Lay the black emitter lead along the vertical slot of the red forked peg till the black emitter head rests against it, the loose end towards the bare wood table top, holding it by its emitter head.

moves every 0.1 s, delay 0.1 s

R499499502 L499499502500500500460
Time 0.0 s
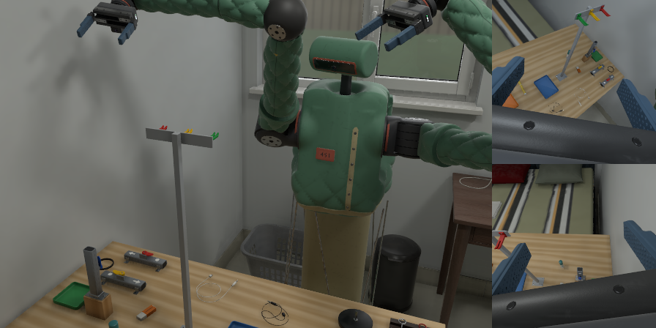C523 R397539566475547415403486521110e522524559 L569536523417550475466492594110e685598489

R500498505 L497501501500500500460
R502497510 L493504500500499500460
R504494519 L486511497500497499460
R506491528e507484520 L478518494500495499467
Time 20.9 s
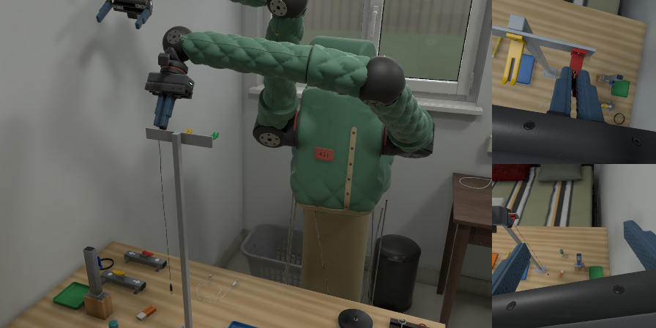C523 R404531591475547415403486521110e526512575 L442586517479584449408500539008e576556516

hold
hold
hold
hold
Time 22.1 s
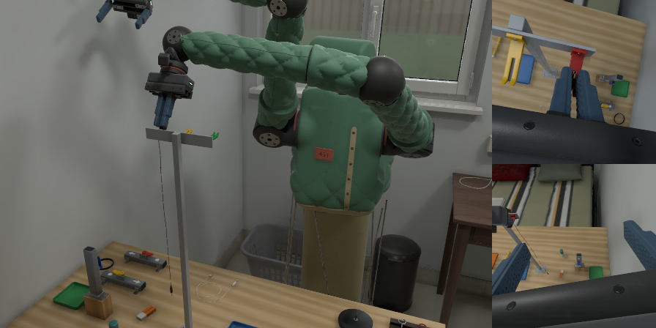C523 R404531591475547415403486521110e526512575 L442586517479584449408500539008e576556516

hold
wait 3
L502499501500500500520
hold
hold
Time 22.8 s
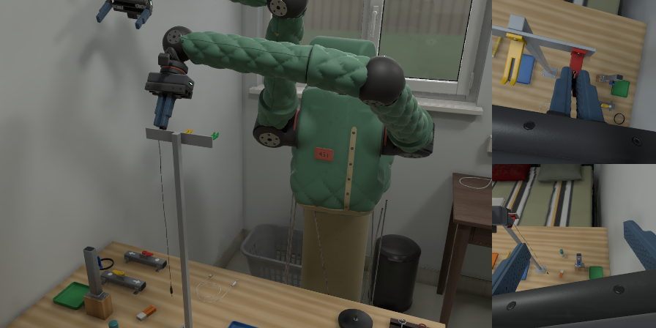C523 R404531591475547415403486521110e526512575 L442586517479584449408501539009e576556516

hold
L502495502
L503491502
L505482504
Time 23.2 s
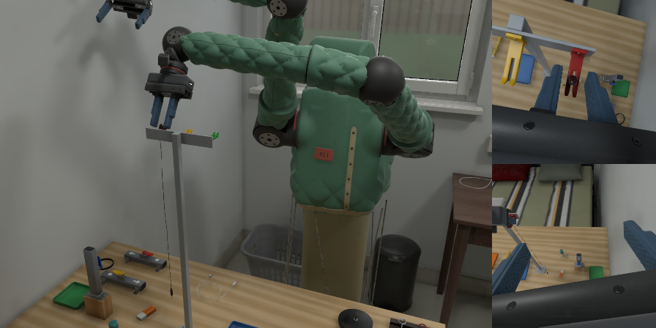C523 R403531591475547415403486521110e526512575 L442586517479584449408501539028e576556516

L508472506
L512463510
L516458513
L518458514
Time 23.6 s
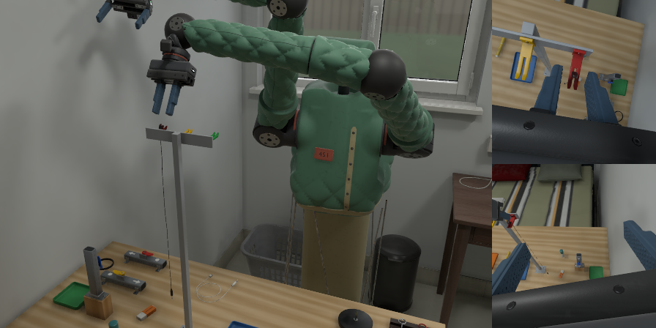C523 R403531591475547415403486521110e526512575 L445576519479584449408501539028e577552518

L517465513
L513474510
L509483507
L506491504
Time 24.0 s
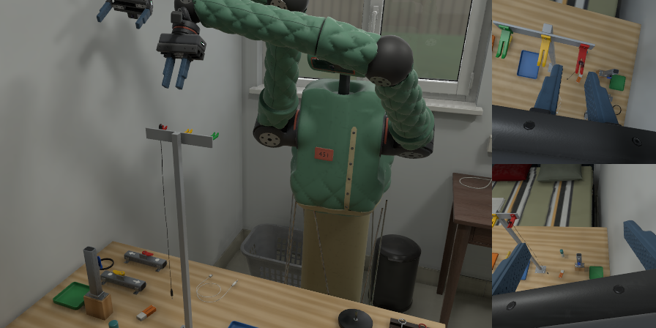C523 R404531591475547415403486521110e526512575 L451562524479584449408500539028e581545522

L503496503
hold
L502498502
hold
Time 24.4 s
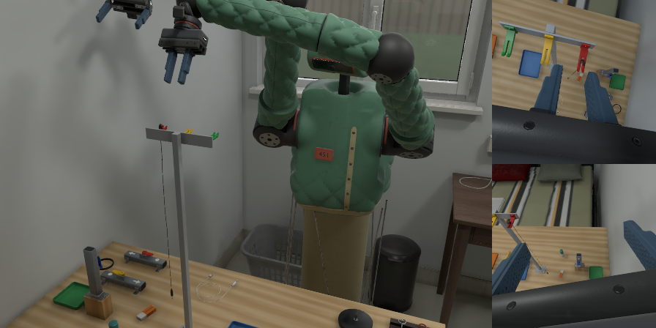C523 R403531591475547415403486521110e526512575 L451560525479584449408501539028e582544522

hold
hold
L503498501
hold
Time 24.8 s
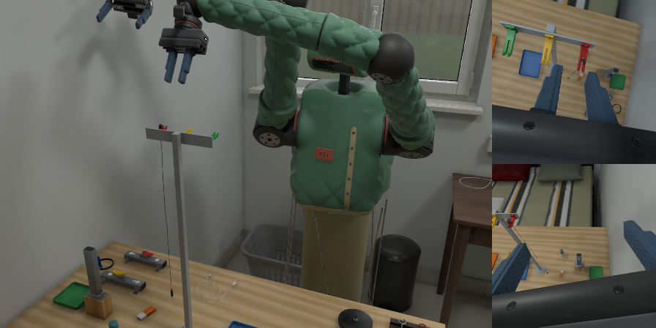C523 R404531591475547415403486521110e526512575 L452560525479584449408501539028e582544522

hold
hold
hold
hold
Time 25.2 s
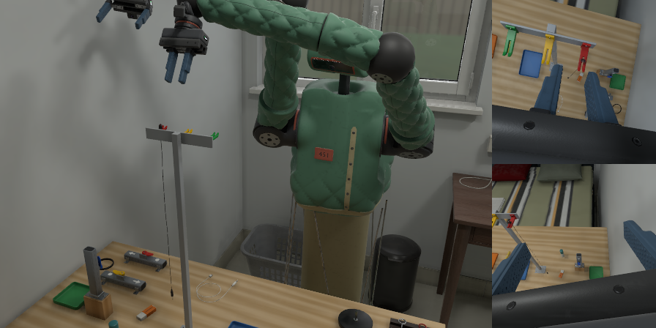C523 R404531591475547415403486521110e526512575 L452560525479584449408501539028e582544522

hold
hold
hold
hold
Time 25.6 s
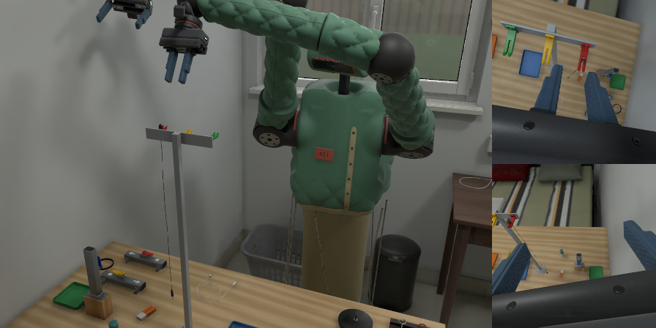C523 R404531591475547415403486521110e526512575 L452560525479584449408501539028e582544522

hold
hold
hold
hold
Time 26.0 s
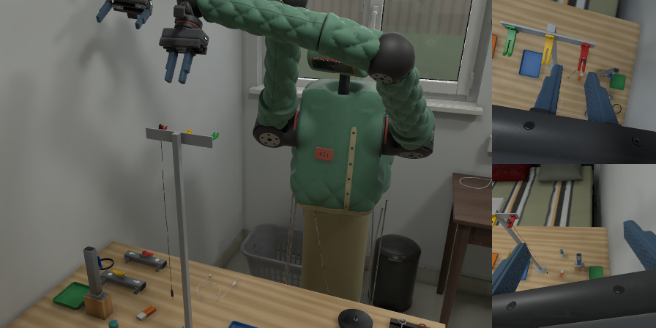C523 R404531591475547415403486521110e526512575 L452560525479584449408501539028e582544522

hold
hold
hold
hold
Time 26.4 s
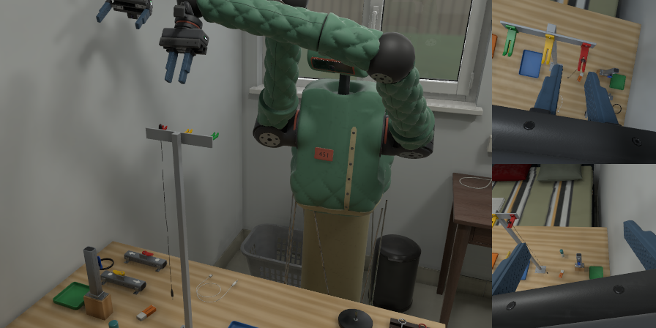C523 R404531591475547415403486521110e526512575 L452560525479584449408501539028e582544522

done
